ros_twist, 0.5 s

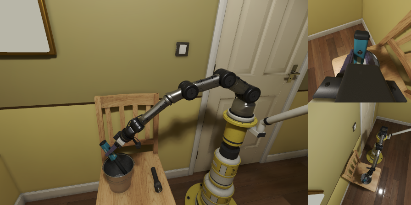R 729 -29 707, 61 -21 -77, -42 -90 -9, 34. Camera 648 648 1320, -20 -88 -44, -98 21 3

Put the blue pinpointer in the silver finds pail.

twist: {linear: {x: -0.001, y: 0.000, z: -0.165}, angular: {x: 0.00, y: 0.00, z: 0.00}}
gripper: {position: 0.024}
